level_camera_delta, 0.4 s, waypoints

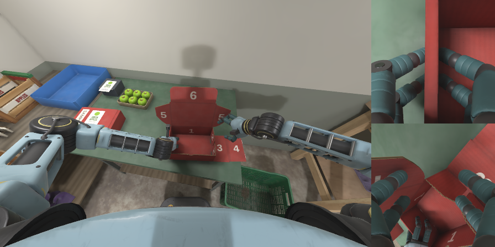R 196 504 328, -31 81 50, 44 59 -68, 59, tips 19 -37 131, 19 38 131, -19 38 131, -19 -39 131. L -87 610 311, -2 83 56, 100 6 -5, 3, tips 19 11 127, 19 -9 128, -19 -8 127, -19 12 127. Base. Head 0 55. Camera 640, 0 82 58, 100 0 0

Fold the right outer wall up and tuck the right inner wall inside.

R526508491500484500503t500498500i500500500m500501500r500500500 L499506503502500500497t500487494i500522487m500520488r500478488 B500500500
